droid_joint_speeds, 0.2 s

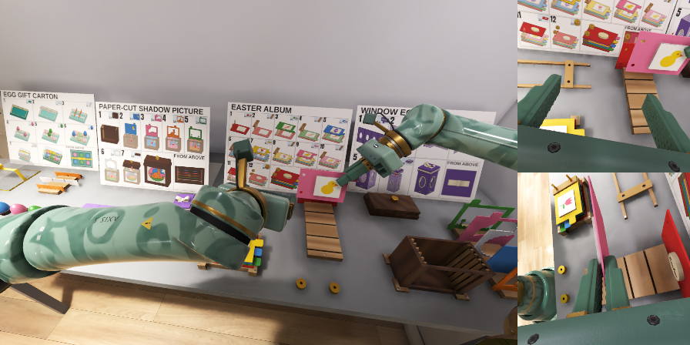R joints 45 89 -37 102 -69 80 -73, 446 -370 180, 19 72 -67, 83 -49 -28, 6. L joints 92 3 -84 118 61 -96 -78, 435 -157 216, 61 -55 -57, -67 -74 1, 90. Torso joints 262. Base. Head -22 39. Camera 177 -33 508, 72 -29 -63, -38 -93 0

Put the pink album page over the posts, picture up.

[0.05, -0.33, 0.02, -0.07, -0.01, 0.25, 0.51, 1.00, 0.00, 0.00, 0.00, 0.00, 0.00, 0.00, 0.00, 0.18, 0.000, 0.000, 0.000, 0.00, 0.00, 0.00]
